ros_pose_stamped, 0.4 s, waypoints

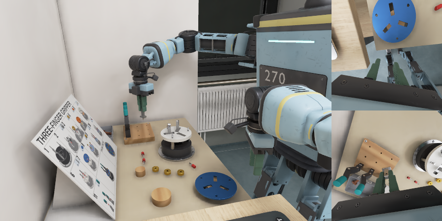R 499 -393 153, 0 0 -100, -61 79 0, 11. L 262 102 95, -1 0 -100, -42 -91 1, 36. Base. Camera 663 553 473, -26 -91 -33, -96 29 -4
right_pose: {position: {x: 0.4991, y: -0.3934, z: 0.1528}, orientation: {x: -0.323, y: 0.947, z: -0.002, w: 0.001}}
right_gripper: {position: 0.0114}
left_pose: {position: {x: 0.2616, y: 0.1024, z: 0.0950}, orientation: {x: 0.977, y: -0.214, z: -0.006, w: 0.002}}
left_gripper: {position: 0.0363}
base: {forward: 0.0000, left: 0.0000, turn_left: 0.000}

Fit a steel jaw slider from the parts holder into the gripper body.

right_pose: {position: {x: 0.4736, y: -0.3465, z: 0.2031}, orientation: {x: -0.656, y: 0.755, z: -0.002, w: 0.000}}
right_gripper: {position: 0.0000}
left_pose: {position: {x: 0.2612, y: 0.1023, z: 0.0947}, orientation: {x: 0.976, y: -0.216, z: -0.003, w: 0.001}}
base: {forward: 0.0004, left: -0.0006, turn_left: 0.000}
